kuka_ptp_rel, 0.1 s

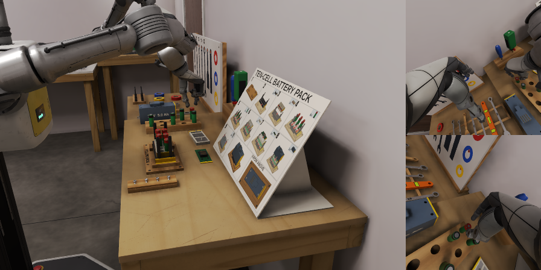R joints 107 16 -93 69 -97 51 -126, 628 219 93, -1 -1 -100, 87 50 -1, 14, tips 15 30 134, 17 72 136, 6 47 80, -11 44 71. L joints 58 78 -13 123 82 -103 52, 560 369 325, 0 0 -100, -100 0 0, 104, tips 9 10 133, 25 -112 135, 6 -113 135, -11 -113 131. Torso joints 638. Base. Camera 419 -1038 448, 18 91 -36, 98 -21 -2

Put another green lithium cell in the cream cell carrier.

R: PTP_REL {A1 -0.02, A2 -0.06, A3 0.01, A4 -0.11, A5 0.02, A6 0.01, A7 -0.07}
R: GRIP(14.1)
L: PTP_REL {A1 -0.05, A2 0.00, A3 0.01, A4 -0.05, A5 -0.02, A6 0.04, A7 -0.06}
